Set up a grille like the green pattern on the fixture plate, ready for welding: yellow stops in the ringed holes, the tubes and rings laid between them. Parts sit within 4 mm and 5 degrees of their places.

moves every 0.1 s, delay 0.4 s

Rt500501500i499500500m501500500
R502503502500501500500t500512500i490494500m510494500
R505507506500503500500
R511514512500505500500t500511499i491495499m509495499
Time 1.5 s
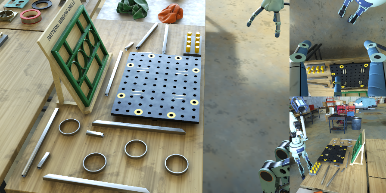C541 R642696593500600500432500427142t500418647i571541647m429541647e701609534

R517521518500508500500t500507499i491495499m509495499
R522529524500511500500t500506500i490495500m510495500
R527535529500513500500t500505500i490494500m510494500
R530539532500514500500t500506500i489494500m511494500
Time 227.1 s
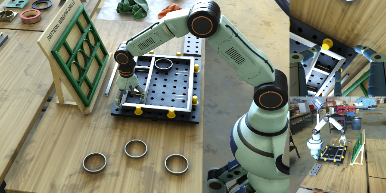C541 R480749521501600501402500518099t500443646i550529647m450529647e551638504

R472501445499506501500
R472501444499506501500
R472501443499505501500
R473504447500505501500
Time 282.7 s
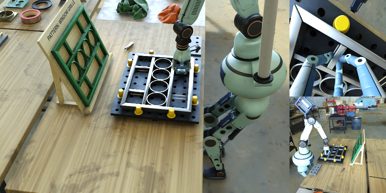C541 R548762594504600504487504401010t500482647i506509643m494509642e580621604

Rt500496500i504502500m496502500
hold
hold
Rt500498500i501500500
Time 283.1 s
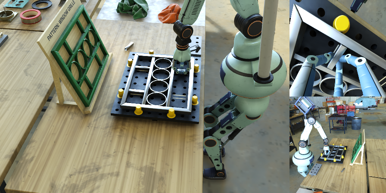C541 R548762594504600504487504401011t500481647i506509643m494509643e580621604

hold
R500496500
R500487500
R498477503500502500500i504500502m497500502
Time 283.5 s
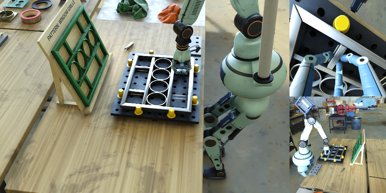C541 R548762594504600504487504401018t500478647i510511643m490511643e580621604

R494468507500505501500t500501500i506500503m494500503
R486470515500511501500i507500503m493500503
R478483524501518501500i506501502m494500502
R470494532501523501500
R465498537501527501500
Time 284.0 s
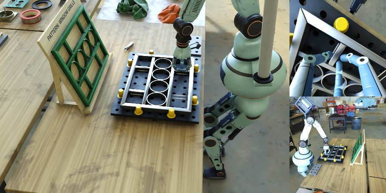C541 R547755595504600504484504401020t500477647i512511644m489511644e588617606

R462499541501530501500m498500501
R463500541501529502500
R462501542501530502500
R462501540501529502500
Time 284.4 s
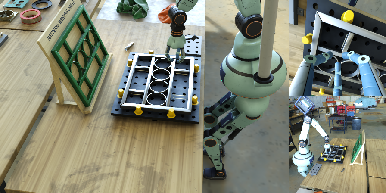C541 R539748604503600503462504408026t500478647i518511646m482511646e588617609

R462500540500529502500
R463500540500529502500
R463500541501530502500
R463500541501530502500
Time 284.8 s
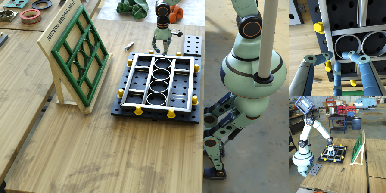C541 R520748624503600502422504438028t500478647i519511646m481511647e576624617

R462500541500530502500
R463500540500529501500
R463500540500529501500
R464500538500528502500
